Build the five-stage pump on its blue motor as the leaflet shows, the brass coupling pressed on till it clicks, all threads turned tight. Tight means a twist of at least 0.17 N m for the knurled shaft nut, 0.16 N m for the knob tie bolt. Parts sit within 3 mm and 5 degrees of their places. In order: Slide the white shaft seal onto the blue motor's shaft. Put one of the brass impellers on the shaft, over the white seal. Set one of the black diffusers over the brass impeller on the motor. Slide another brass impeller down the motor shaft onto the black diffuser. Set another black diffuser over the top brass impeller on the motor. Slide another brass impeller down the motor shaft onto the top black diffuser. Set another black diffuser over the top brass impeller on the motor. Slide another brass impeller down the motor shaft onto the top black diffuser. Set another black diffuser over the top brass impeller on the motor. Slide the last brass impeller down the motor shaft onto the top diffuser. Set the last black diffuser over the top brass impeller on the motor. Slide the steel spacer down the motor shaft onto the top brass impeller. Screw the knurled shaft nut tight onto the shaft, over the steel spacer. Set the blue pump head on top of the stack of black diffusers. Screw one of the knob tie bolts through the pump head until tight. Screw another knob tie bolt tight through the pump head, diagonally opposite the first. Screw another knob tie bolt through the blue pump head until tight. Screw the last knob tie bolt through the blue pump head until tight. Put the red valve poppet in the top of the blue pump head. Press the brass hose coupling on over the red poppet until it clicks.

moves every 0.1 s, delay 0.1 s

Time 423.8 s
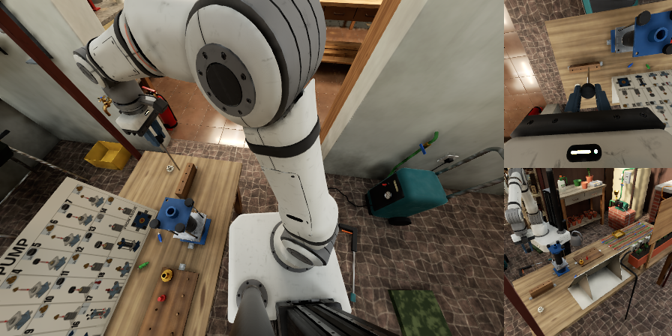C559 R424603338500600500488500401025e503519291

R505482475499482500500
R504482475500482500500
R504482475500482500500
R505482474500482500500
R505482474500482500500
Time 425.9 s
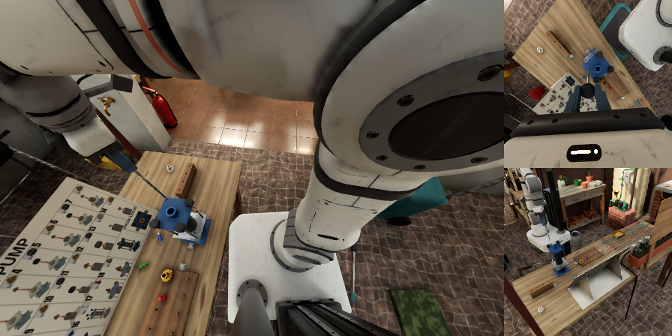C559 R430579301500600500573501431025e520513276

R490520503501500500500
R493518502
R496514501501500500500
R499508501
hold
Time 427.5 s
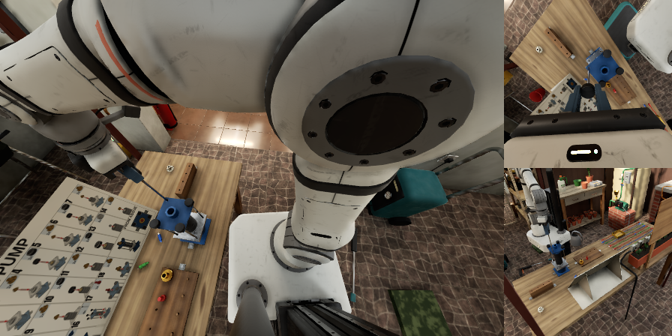C559 R426592301500600502573501431025e515514277

R500519500
R500530500
R501537500
R501539500
R500538500
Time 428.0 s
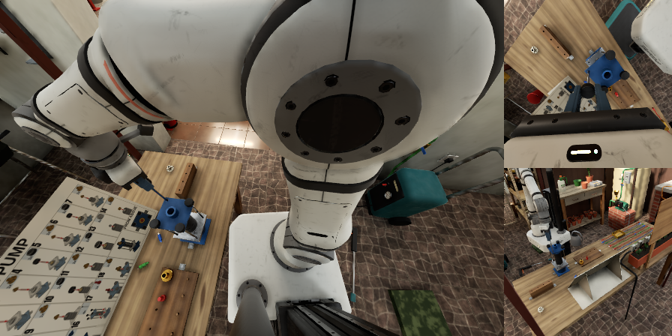C559 R427609301500600502573501431025e510515278

R500531500
R500522500
R500511500
hold
hold
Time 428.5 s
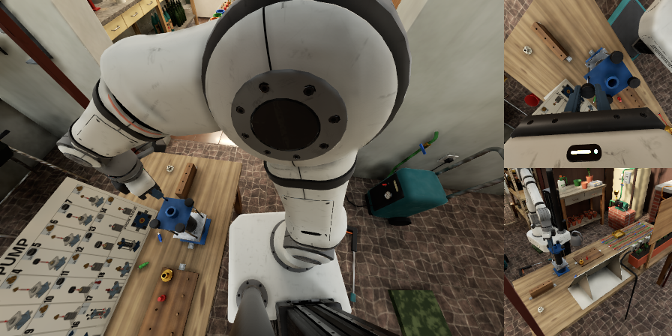C559 R427619301500600502573501431025e506516279

hold
R500507500
R500515500
R500522500
R500524500
R500521500
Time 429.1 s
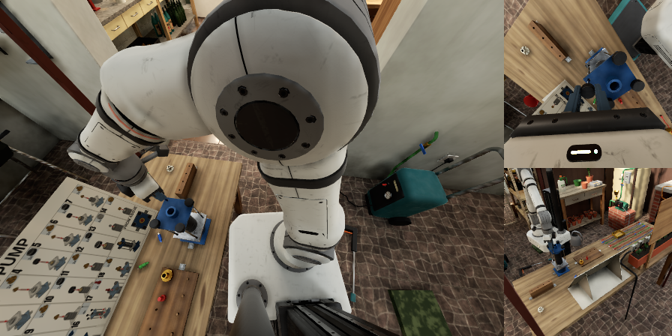C559 R427626301500600502573501431025e502517280

R500515500
R500510500
R500507500
R500503500
hold
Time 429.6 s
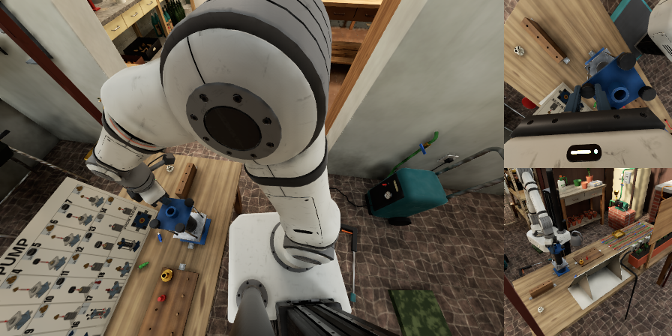C559 R427633301500600502573501431025e500518281

hold
R500501500499507500500
R500501500498516500500
R497501501499531501500
R497501501499545501500
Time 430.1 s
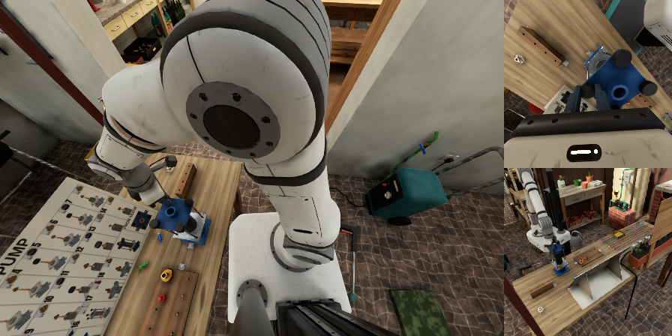C559 R427633301500600501553501415025e499518281

R497501501499551501500
R497501501500552501500
R497501501500553501500
R497501501500553501500
R497501501500553501500
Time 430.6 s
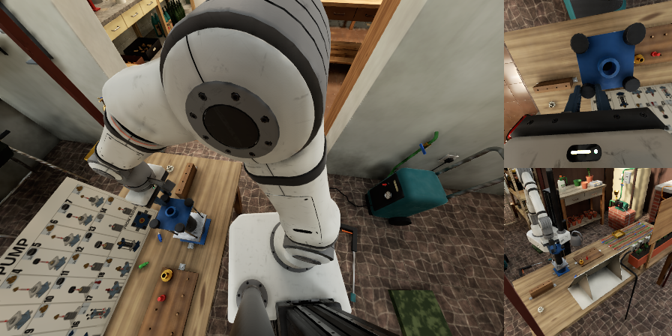C559 R427633301500600500461500408025e499518282

R497501502500553501500
R497501502500553500500
R498501502501552500500
R498501502501552500500
R498501502501553500500
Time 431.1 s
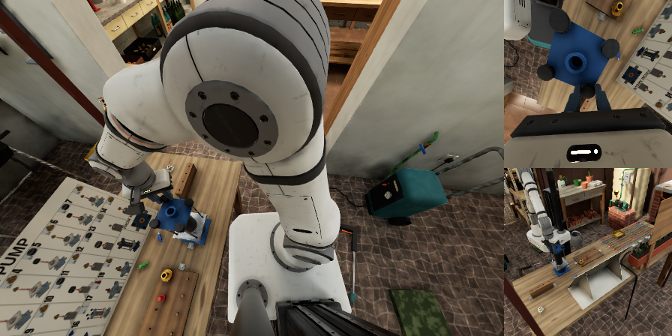C559 R427633301500600499402500481025e499518282

R498501502501553500500
R498501502501553500500
R498501502501553500500
R498501502501553499500
R498501502501552499500
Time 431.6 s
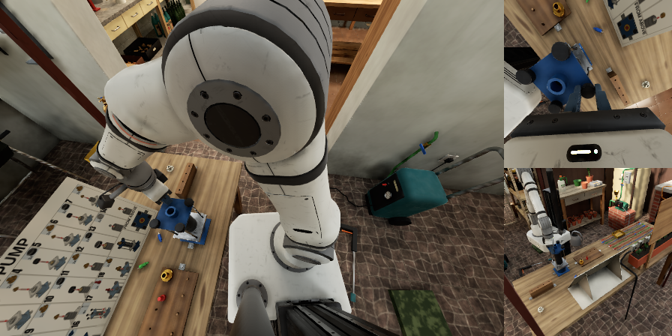C559 R427633301500600500430500572025e499518282

R499501501501552500500
R499501501500553500500
R499501501500550500500
R499501501501531500500
R499501501500511500500
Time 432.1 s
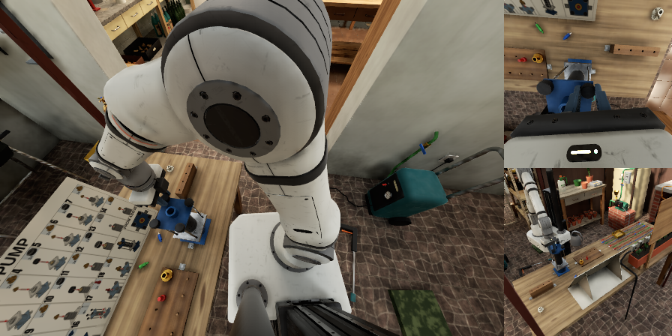C559 R427633301500600500507500600025e500518282

hold
hold
R499501501500500500510
hold
hold
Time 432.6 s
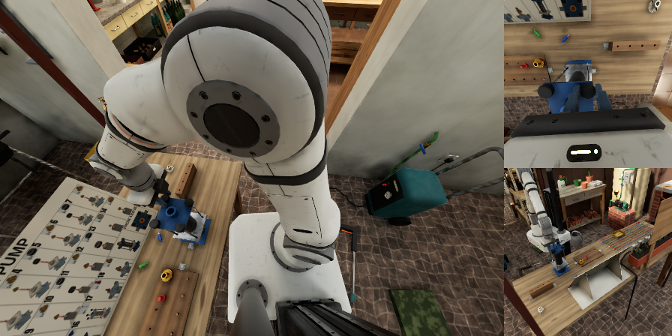C559 R427633301500600500508500600035e500518282

hold
R500499500500497500500
R500500500500477500500
R500500500500456500500
R500499500500447500500
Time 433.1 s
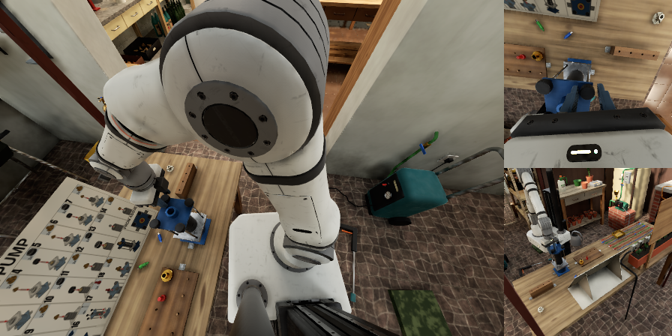C559 R427633302500600500475500597035e499518282

R500499500500445500500
R500500500500444500500
R500500500500444500500
R500500500499445500500
R500500500499445500500
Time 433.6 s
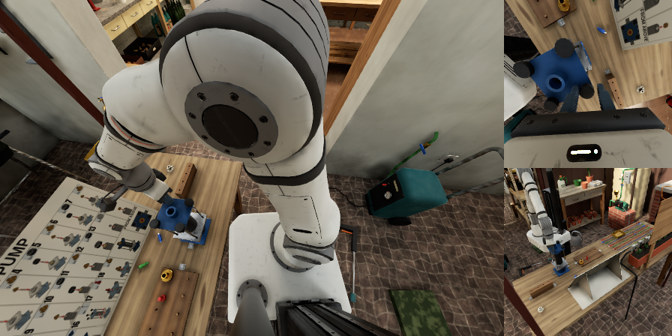C559 R427633302500600500404500527035e499518282

R500500500500445500500
R500500500500445500500
R500499500500444500500
R500499500500444500500
R500500500499445500500
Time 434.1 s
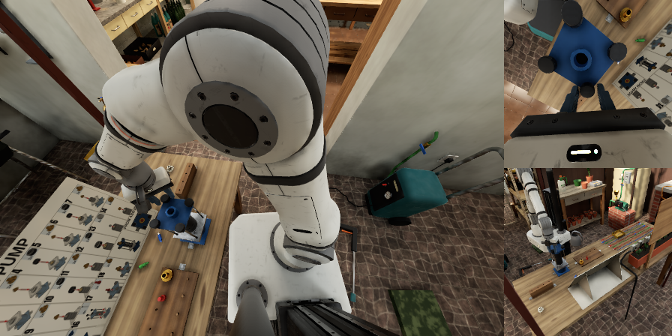C559 R427633302500600500421500438035e499518282

R500500500499445500500
R500500500500445500500
R500499500500445500500
R500499500500444500500
R500500500500444500500
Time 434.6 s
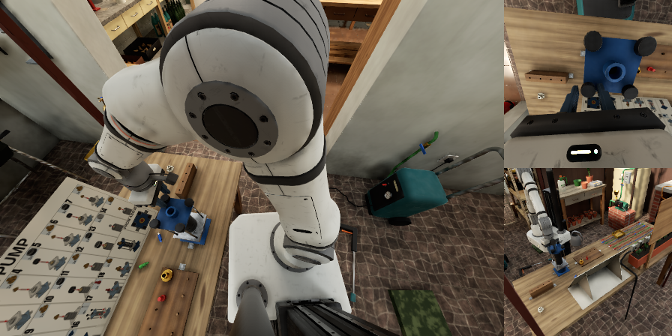C559 R427633302500600500513500401035e499518282

R501500500500445500500
R500500500500445500500
R500500500500445500500
R500500500500445500500
R500500500499444500500
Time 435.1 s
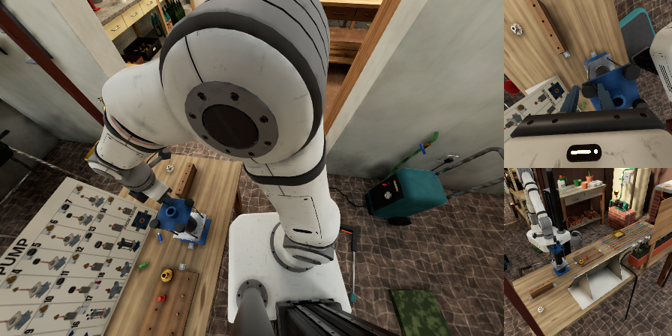C559 R427633301500600500596500471035e500518281

R500499500499444500500
R500500500500445500500
R500500500500445501500
R500500500500445500500
R500499500500448500500
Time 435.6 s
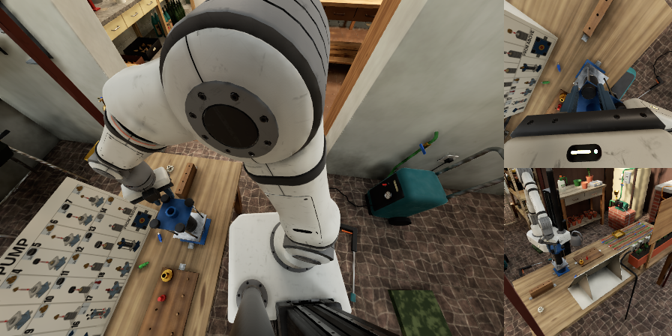C559 R427633302500600500579500561035e500518282

R500499500500468500500
R501500500500489500500
hold
R500500500
R500500500500500500465
hold
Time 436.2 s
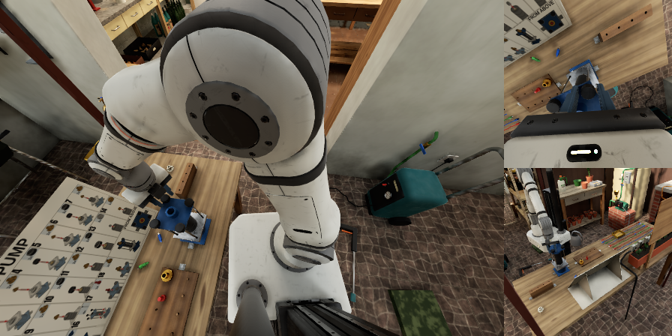C559 R427633301500600500550500587035e500518281

hold
hold
hold
hold
R500499500500504500500
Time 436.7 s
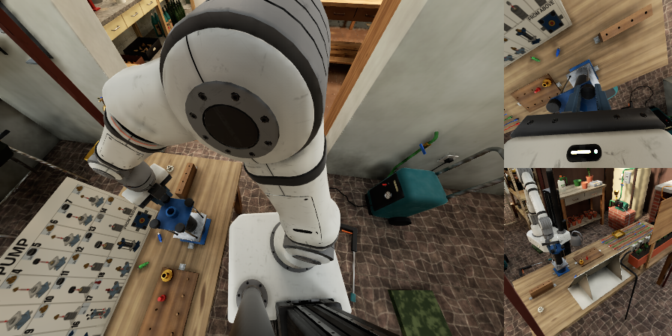C559 R427633301500600500550500587025e500518281

R500499500500523500500
R500499500500544500500
R500499500500554500500
R499499499500555500500
R499499499500555500500
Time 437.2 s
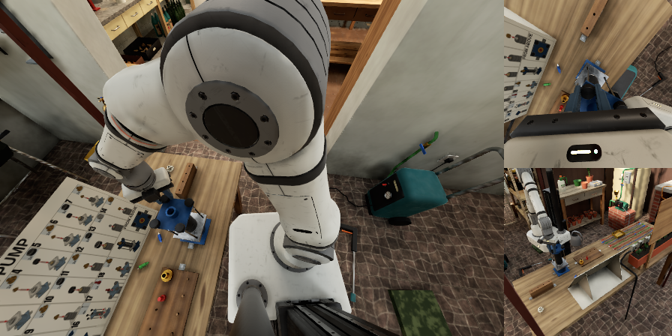C559 R427633302500600500592500538025e500518281

R499499499500556500500
R498499499501556500500
R498499499501555500500
R498499499500555500500
R497499499500555500500
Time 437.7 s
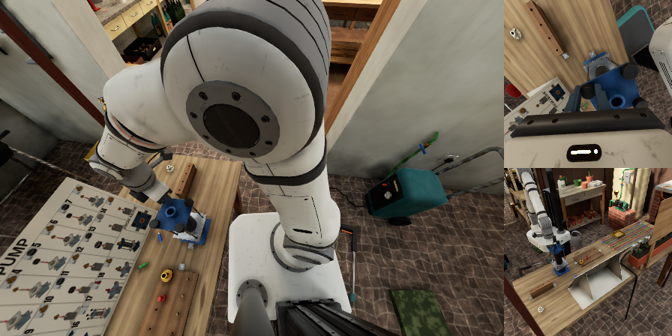C559 R427633302500600500580500440025e499518281

R497499499500556500500
R497499500500556501500
R497499500501555501500
R497499500501555501500
R497499501501556501500
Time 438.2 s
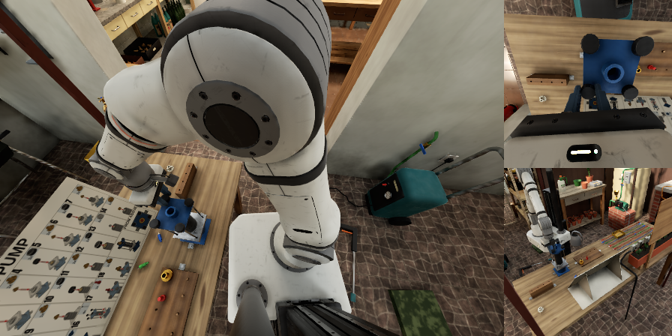C559 R427633301501600500488500401025e499518282

R497499501501556500500
R497499501501555500500
R497499502501555500500
R497499502501555500500
R498499502502555500500
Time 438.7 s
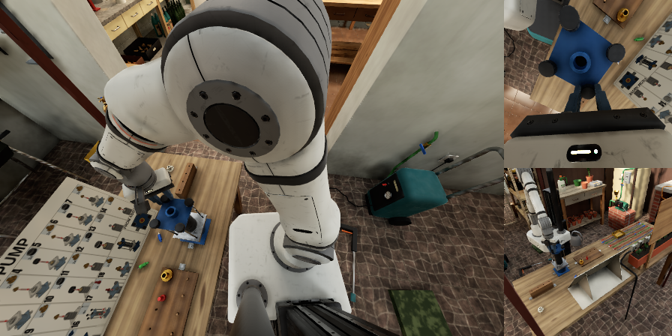C559 R427633301500600499408499461025e500518282

R498499502502556499500
R498499502501556499500
R499499502501555499500
R499499502500555499500
R499499502500555499500
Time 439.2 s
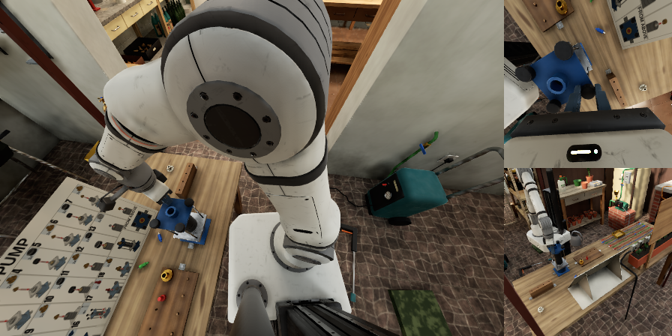C559 R427633301500600500420500560025e500518282

R499499502500555499500
R500499502500556500500
R500499501500552500500
R500499501500532500500
R500499501500511500500
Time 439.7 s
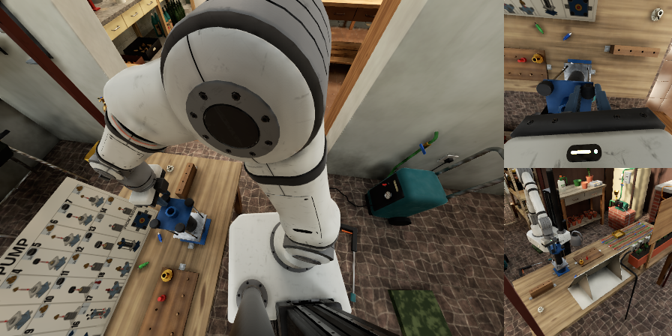C559 R427633301500600500507500600025e500518282

hold
hold
R500499501500500500510
hold
hold
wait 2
